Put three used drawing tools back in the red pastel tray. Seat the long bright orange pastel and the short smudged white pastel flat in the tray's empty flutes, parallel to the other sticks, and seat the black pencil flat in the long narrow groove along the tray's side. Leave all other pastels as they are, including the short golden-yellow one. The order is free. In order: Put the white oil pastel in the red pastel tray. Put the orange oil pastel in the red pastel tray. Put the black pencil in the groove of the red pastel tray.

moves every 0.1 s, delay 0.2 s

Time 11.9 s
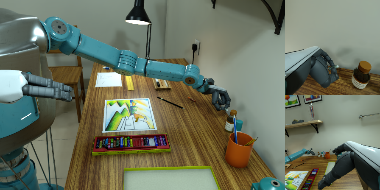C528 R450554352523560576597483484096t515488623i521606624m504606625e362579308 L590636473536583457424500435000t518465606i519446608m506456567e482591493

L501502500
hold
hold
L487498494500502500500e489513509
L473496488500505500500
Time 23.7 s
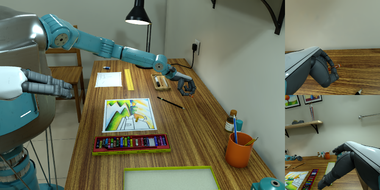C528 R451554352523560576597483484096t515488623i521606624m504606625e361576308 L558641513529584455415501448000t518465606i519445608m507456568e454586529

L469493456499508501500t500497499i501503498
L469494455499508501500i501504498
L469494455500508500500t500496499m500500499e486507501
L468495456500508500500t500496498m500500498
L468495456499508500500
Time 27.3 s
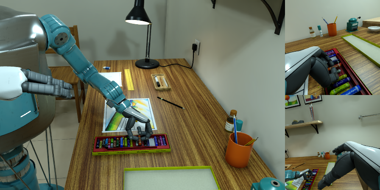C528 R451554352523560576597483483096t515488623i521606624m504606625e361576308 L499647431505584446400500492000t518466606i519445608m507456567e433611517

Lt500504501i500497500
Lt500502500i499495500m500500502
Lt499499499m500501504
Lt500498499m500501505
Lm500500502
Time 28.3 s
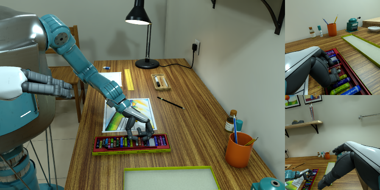C528 R451554352523560576597483483096t515488623i521606624m504606625e361576308 L499647431505584446400500492005t518467606i518439608m506457573e433611517

L503475505502499501500
L509477516506496503500
L514485526511493505500
L519490532514492506500
L520493535515491507500
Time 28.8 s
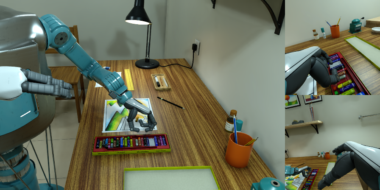C528 R451554352523560576597483483096t515488623i521606624m504606625e361576308 L501639436504587452401498488009t518470606i518436607m506457574e438608519

L520494536515491507500e525483504
L520494536515491507500e524482503
L521496536515491507500e523484501
L521497536515491507500e521485499
L521498536515490507500e520485498
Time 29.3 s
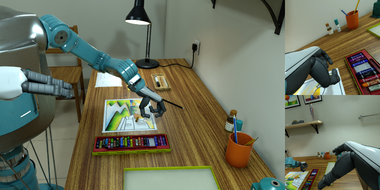C528 R451554352523560576597483483096t515488623i521606624m504606625e361576308 L512635456498597477405491470009t518470606i518436607m506457574e450600521

L520499536515490506500e520485497
L520501536515491506500
L521503535515491507500
L521503535515491507500
L521505536515491506500
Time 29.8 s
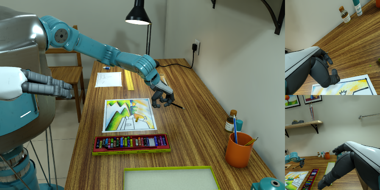C528 R451554352523560576597483483096t515488623i521606624m504606625e361576308 L522635477487599503413490451009t518470606i518436607m506457574e460592521

L521506536515491506500
L521507536515491507500
L520507535515491506500
L518506532514492505500
L515505525511494504500
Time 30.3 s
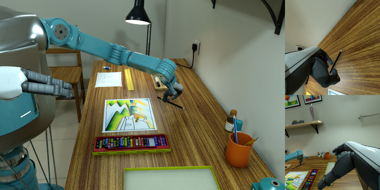C528 R451554352523560576597483483096t515488623i521606624m504606625e361576308 L533638497471592526425494434009t518470606i518435607m506457574e469589514

L511504518507496503500
L505502509504498502500
hold
L500500500
hold
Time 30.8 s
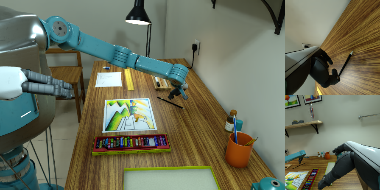C528 R451554352523560576597483483096t515488623i521606624m504606625e361576308 L538639508462585536431500427009t518470606i518435607m506457574e475589507

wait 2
L497510504500499499500
L493519507
L492520507499499499500
L494516505
L496514504500499500500
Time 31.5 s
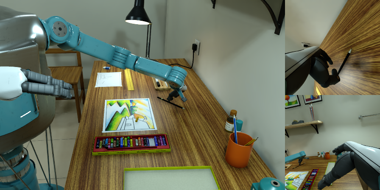C528 R451554352523560576597483483096t515488623i521606624m504606625e361576308 L537643509463586536432501427009t518470606i518435607m506457574e474590507

L497512503
L498507501
hold
hold
Lt500501500
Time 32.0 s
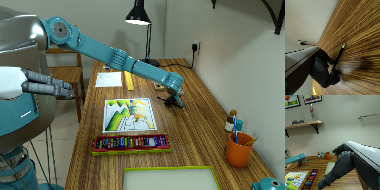C528 R451554352523560576597483483096t515488623i521606624m504606625e361576308 L535650511463586535433500426009t518470606i518436607m506457574e472593508

Lt500498501i500502501
L500500500t500495501i500504501
Lt500496500
L500500500t500497500i500505500
L500499500t500498500i501505500
Li501505500
Lt500498500i501505500
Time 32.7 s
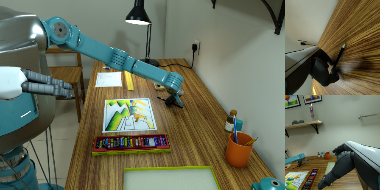C528 R451554352523560576597483483096t515488623i521606624m504606625e361576308 L535650511463586535433500426003t518466606i518440608m506457574e472592508

L500499500t500498500i500505500
Lt500498500i500505500
Lt500497500i500504500
Lt500500499i500501499
Li501503498
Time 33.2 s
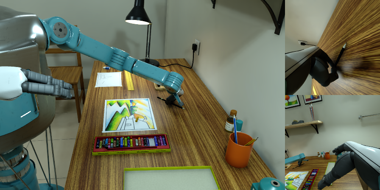C528 R451554352523560576597483483096t515488623i521606624m504606625e361576308 L535649511462586535433500426000t517463607i519446609m506457573e472592508

L500499500t501498497i501504497m500500497
hold
Lt501496498
Lm500500497
Lm500500497
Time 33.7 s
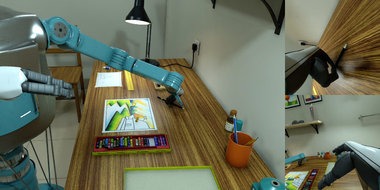C528 R451554352523560576597483483096t515488623i521606624m504606625e361576308 L535649511463586535433500426000t518464606i519447608m506457571e472592508

L500499500
L500494500m500500497
L500489500
L500485500
L500482500m500499498
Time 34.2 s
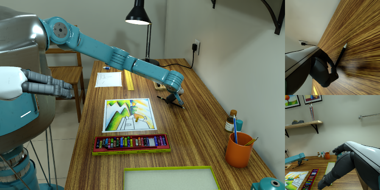C528 R451554352523560576597483483096t515488623i521606624m504606625e361576308 L535647511463586535432500426000t518464606i519447608m506457567e472592509

L500481500
L500482500
L500489500
L500496500
hold
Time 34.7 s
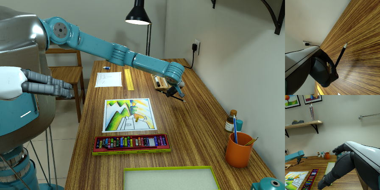C528 R451554352523560576597483483096t515488623i521606624m504606625e361576308 L535638511463586535432501426000t518464606i519447608m506456565e472588512

hold
L497500494500505500500
L494499486500511500500
L491497481499515500500
L489496478499517500500
L488497476500518501500
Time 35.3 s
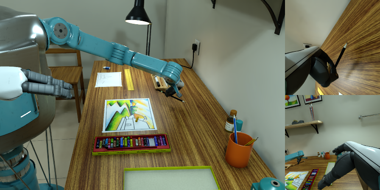C528 R451554352523560576597483483096t515488623i521606624m504606625e361576308 L533638508465586538427501432000t518464606i519447608m506456565e471587513

L488497476500518501500
L489497476499518501500
L489497477499518500500
L488496477499518500500
L488496476499518501500e499490507
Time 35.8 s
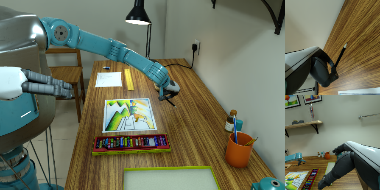C528 R451554352523560576597483484096t515488623i521606624m504606625e361576308 L528636496479586546409500460000t518464606i519447608m506456565e468585519

L488497476499518501500e500489506
L488498477499519501500
L488497477499519500500
L488497477500518500500
L488497477500518500500
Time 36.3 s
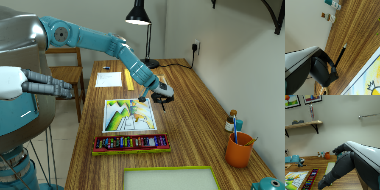C528 R451554352523560576597483484096t515488623i521606624m504606625e361576308 L522634483496587550400499493000t518464606i519447608m506456565e467579523

L488498477499518501500
L488498477499518501500
L489497477499518500500
L489497478499519500500
L488498478499519501500
